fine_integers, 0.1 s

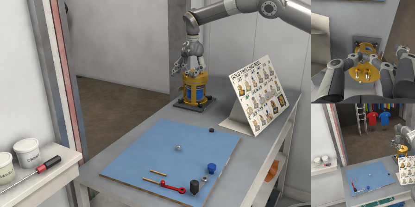R 786 -17 1004, 0 1 -100, 100 5 0, 0, tips 0 -12 172, 30 95 176, 0 5 173, -30 97 175. Base. Camera 102 1320 1522, 52 -75 -41, -83 -55 -4
78616,-1682,100404,-21540,-22725,-64,0,0,-1159,17227,3035,9517,17585,0,458,17252,-3034,9709,17545,0,0,0

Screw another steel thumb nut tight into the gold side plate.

78654,-3248,100472,-21727,-22734,-46,32,0,1062,16110,3034,9476,17604,0,-2613,15388,-3034,9409,17645,-4,0,-7
